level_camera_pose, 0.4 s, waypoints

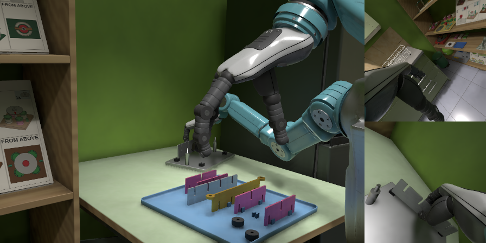R 46 356 1396, -11 99 7, -84 -13 52, 0, tips 16 40 122, 21 55 124, 4 55 125. L 78 106 462, 0 100 0, 91 0 42, 96, tips 15 12 123, 21 -106 124, 4 -106 125. Base. Camera 400, 1 18 98, 100 -3 0
R512589599489599507416487552000t500500500i500500500m500500500 L520526366500600500591500542096t500500500i500500500m500500500 B500500500

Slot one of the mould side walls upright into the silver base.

R510589600476596513419473553000t500510497i500492497m500497498
